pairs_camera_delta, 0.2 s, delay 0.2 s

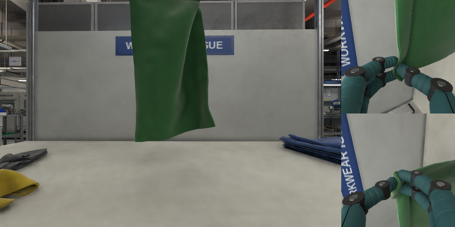R 114 -367 337, 2 50 87, 1 87 -50, 0, tips 0 -8 143, 12 7 144, -12 8 144. L -98 -362 334, 1 50 87, -1 87 -50, 0, tips 0 6 142, 12 -8 145, -12 -6 144. Base. Head 0 0. Camera 985, 0 -100 0

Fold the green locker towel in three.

R: position x=+0 y=+0 z=+0 rotation rx=+0.1 ry=+0.0 rz=+0.0 thumb thumb_x=+0 thumb_y=+24 thumb_z=-15 index index_x=+0 index_y=-18 index_z=-10 middle middle_x=+0 middle_y=-19 middle_z=-10 | L: position x=-1 y=+0 z=+0 thumb thumb_x=+0 thumb_y=-23 thumb_z=-15 index index_x=+0 index_y=+20 index_z=-10 middle middle_x=+0 middle_y=+19 middle_z=-10 | base forward=+0 left=+0 turn_left=+0.0 | head pan=+0.0 tilt=+0.1
